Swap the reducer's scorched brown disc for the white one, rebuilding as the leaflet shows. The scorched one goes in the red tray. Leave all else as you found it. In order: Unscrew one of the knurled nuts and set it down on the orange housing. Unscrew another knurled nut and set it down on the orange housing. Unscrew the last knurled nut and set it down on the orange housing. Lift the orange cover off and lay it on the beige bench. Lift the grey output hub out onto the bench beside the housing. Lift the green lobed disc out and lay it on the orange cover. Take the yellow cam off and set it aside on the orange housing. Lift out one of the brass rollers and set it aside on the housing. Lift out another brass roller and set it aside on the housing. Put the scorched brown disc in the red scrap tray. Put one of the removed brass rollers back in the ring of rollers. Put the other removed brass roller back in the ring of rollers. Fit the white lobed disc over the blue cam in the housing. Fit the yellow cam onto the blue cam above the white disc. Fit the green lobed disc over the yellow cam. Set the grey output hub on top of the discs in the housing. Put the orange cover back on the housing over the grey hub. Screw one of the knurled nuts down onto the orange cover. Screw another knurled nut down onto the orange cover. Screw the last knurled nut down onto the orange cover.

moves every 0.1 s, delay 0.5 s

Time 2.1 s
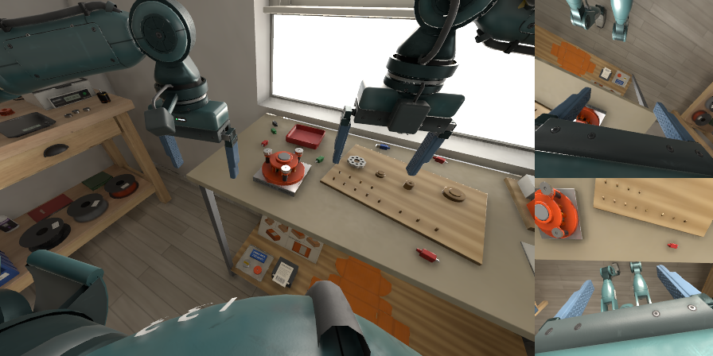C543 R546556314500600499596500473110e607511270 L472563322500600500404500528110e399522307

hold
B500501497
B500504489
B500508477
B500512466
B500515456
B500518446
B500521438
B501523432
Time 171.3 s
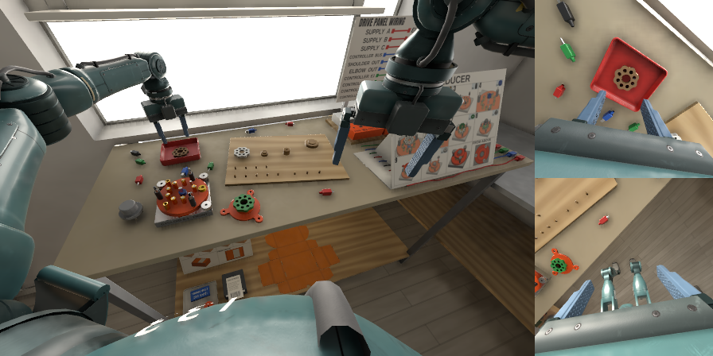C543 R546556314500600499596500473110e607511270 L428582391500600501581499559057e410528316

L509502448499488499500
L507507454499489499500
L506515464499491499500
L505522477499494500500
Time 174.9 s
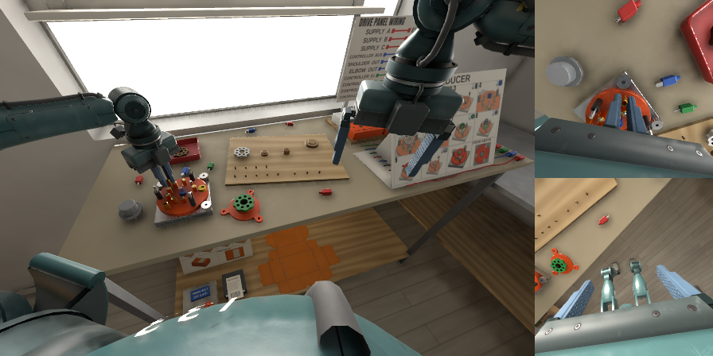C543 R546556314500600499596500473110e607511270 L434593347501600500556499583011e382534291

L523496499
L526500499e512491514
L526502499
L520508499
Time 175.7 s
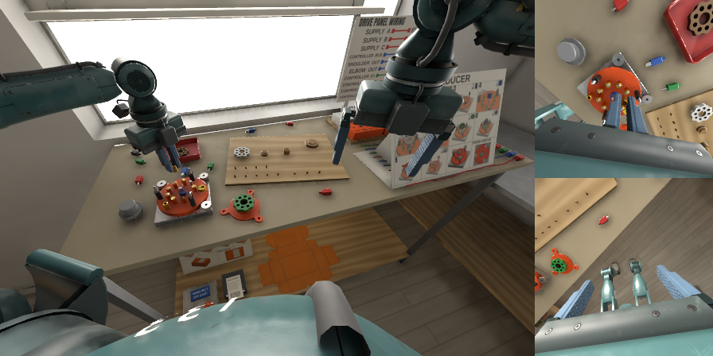C543 R546556314500600499596500473110e607511270 L445582347501600500556499583011e388528298

L500503500
hold
hold
hold
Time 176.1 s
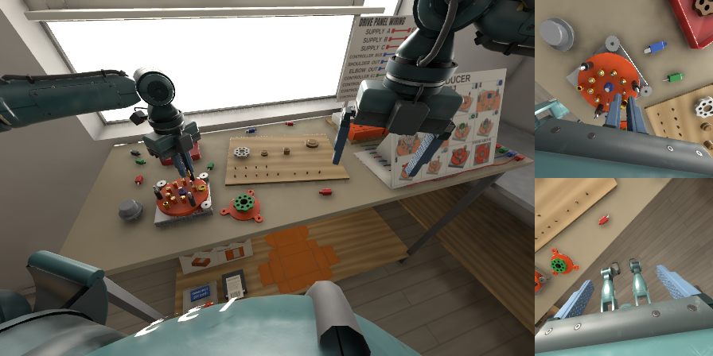C543 R546556314500600499596500473110e607511270 L450588347501600500556499583011e390529300

L500500500
L500501500
L500503500
L500505500500501501500
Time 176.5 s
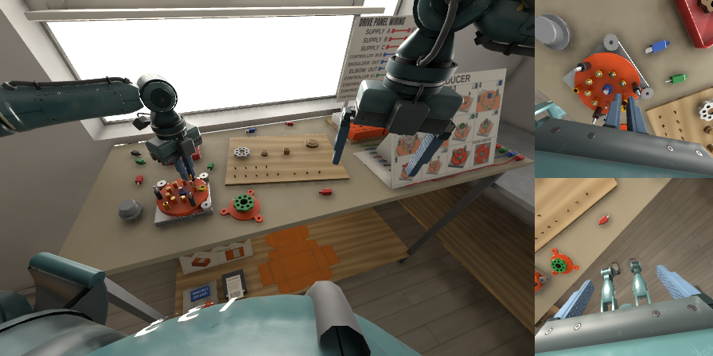C543 R546556314500600499596500473110e607511270 L450589347501600500556499583011e390529300

L500505500
L500505500500500500500
L500505500
L500508500
L500507500
L500505500
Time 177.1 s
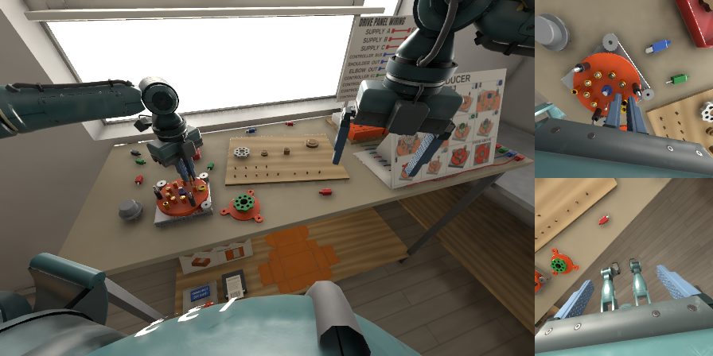C543 R546556314500600499596500473110e607511270 L450591347500600500556500583011e390530300

L500505500
L500505500
L500504500
hold
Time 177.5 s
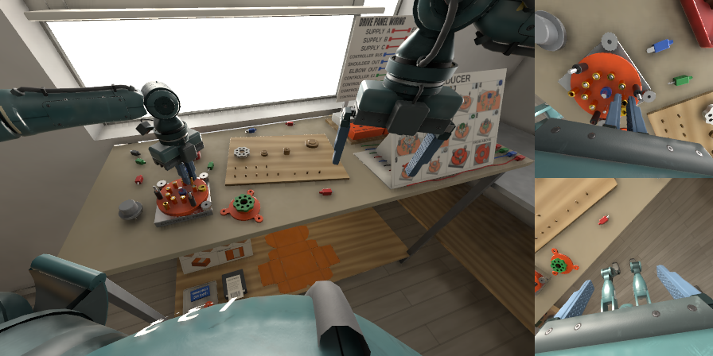C543 R546556314500600499596500473110e607511270 L450594347500600500556500583011e390531300

hold
hold
L500500500500500500508
hold
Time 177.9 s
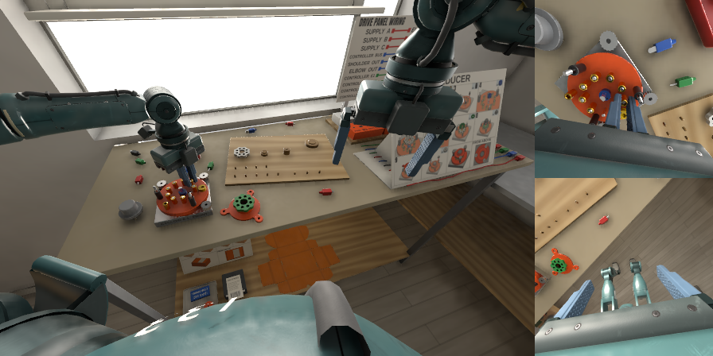C543 R546556314500600499596500473110e607511270 L450596347501600500556499583011e390531301

hold
hold
L500496500
L500489500
L500481500
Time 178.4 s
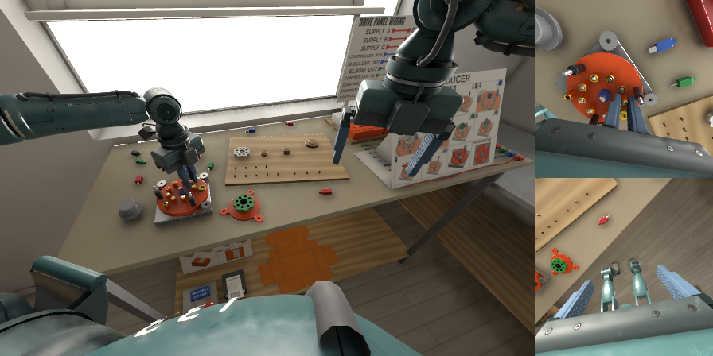C543 R546556314500600499596500473110e607511270 L450596347501600500556499583019e390531301

L501475500
L499474498500495500500
L497476493500487500500
L494482489500475500500
L493490485500461500500e492497489
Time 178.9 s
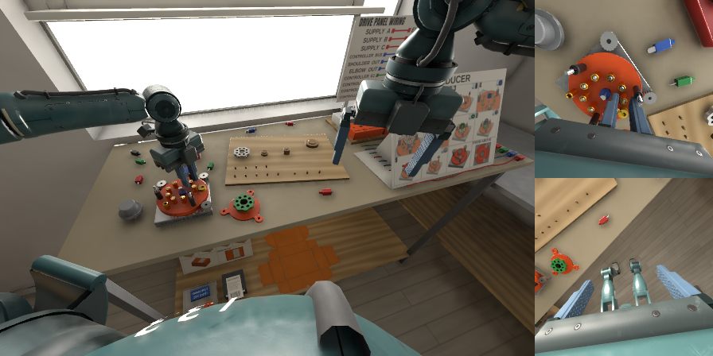C543 R546556314500600499596500473110e607511270 L450593347501600500556500583019e390530300

L492496483500453500500e490500487
L491499482499451501500e489502486
L490500481499451500500
L490500481500451500500
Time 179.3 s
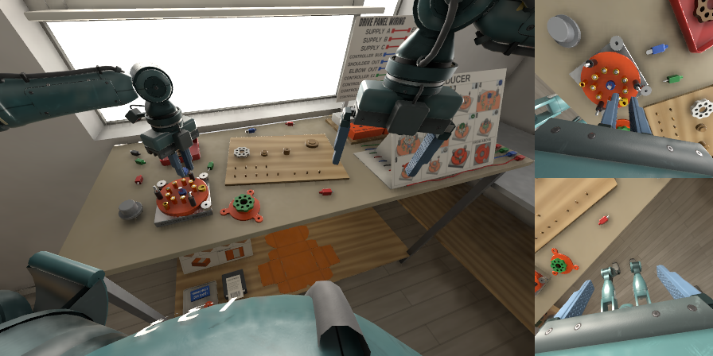C543 R546556314500600499596500473110e607511270 L449582345501600501544499590019e388529298

L491501482500451500500
L492503483499451500500
L493508485499459500500
L494515488500473500500
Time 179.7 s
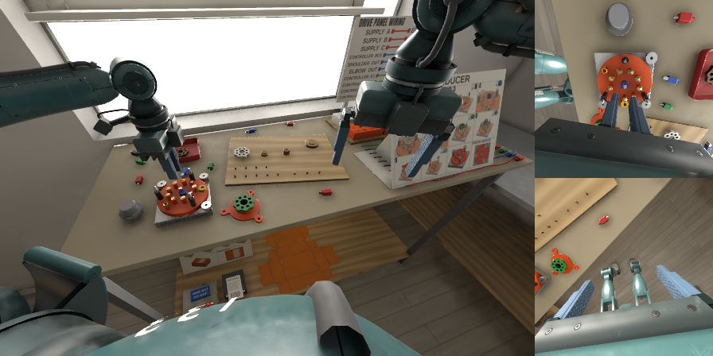C543 R546556314500600499596500473110e607511270 L445580337500600500476500597019e383530291

L497519493500486500500
L499517497
L500512499
L500506500
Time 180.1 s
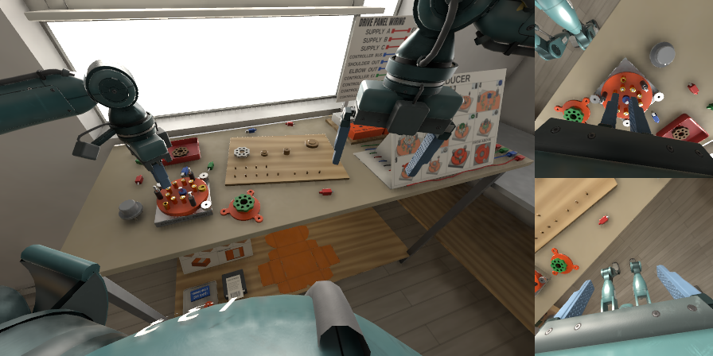C543 R546556314500600499596500473110e607511270 L441581330500600500418500557019e379534285

hold
hold
L500500500
hold
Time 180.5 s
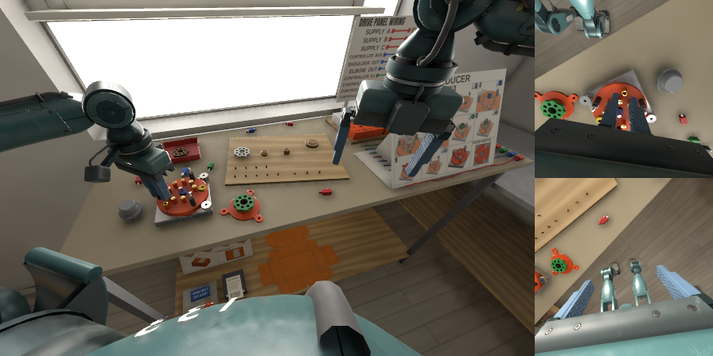C543 R546556314500600499596500473110e607511270 L440588327500600500409500541019e378536283

hold
L500505499
L499511499
L499514499
L500514500
L501509500
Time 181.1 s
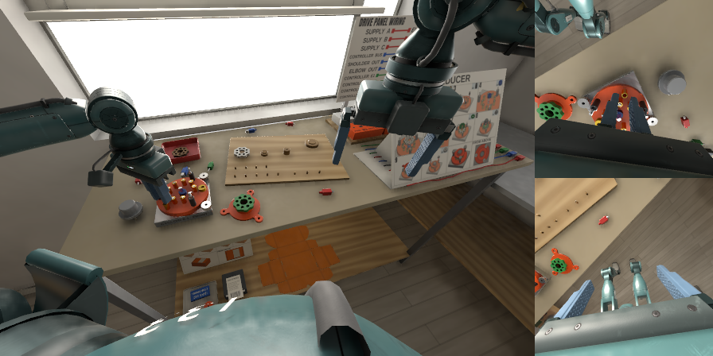C543 R546556314500600499596500473110e607511270 L440589327500600500409500541019e378536283

L500503500
hold
L500500500500499500490
hold
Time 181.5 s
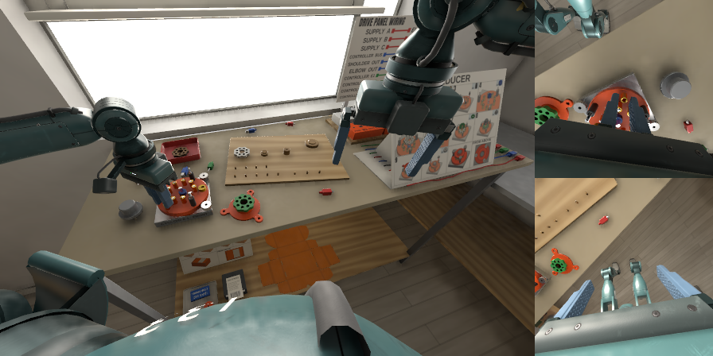C543 R546556314500600499596500473110e607511270 L440595327500600500409500541019e378537283

L500500500
L500500500500500500497
hold
L500500500500500500497
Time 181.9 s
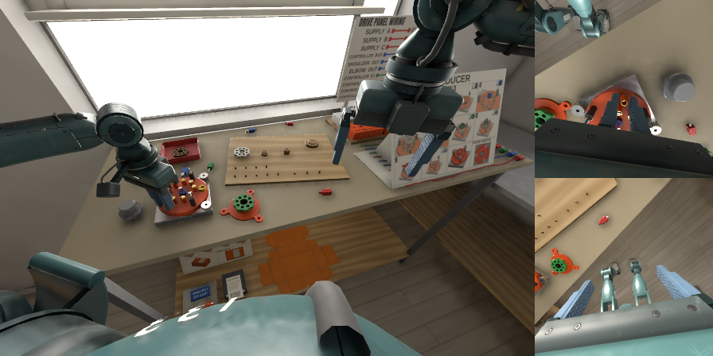C543 R546556314500600499596500473110e607511270 L440596327500600500409500541015e378537283

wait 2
L500492500
L500484500
L500479500
L501476501
L504478503e504489505
L508482506
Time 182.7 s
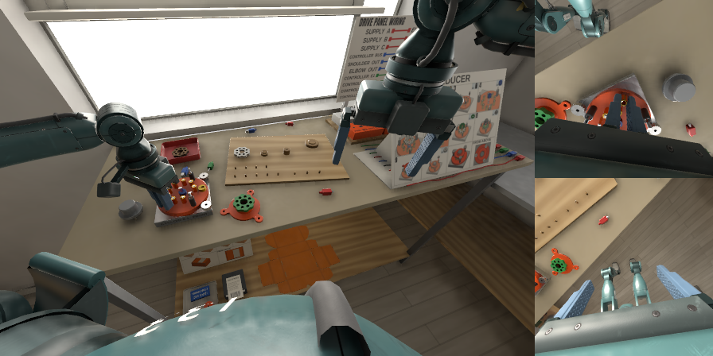C543 R546556314500600499596500473110e607511270 L440595327500600500408500540011e378537283

L513489511
L518497514
L521500516
L520502515
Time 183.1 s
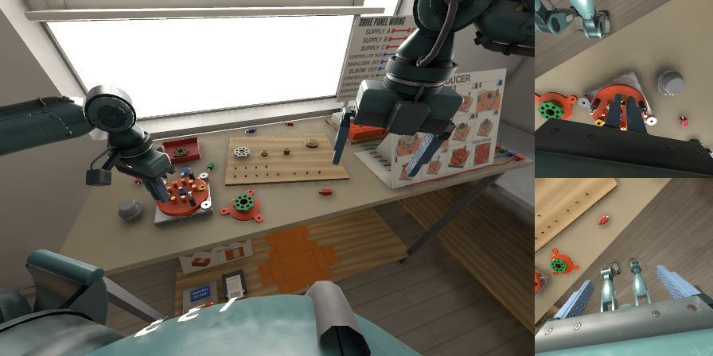C543 R546556314500600499596500473110e607511270 L440586327500600501409500540011e378535284

L516508512
L510514508
L504516504
L501514501
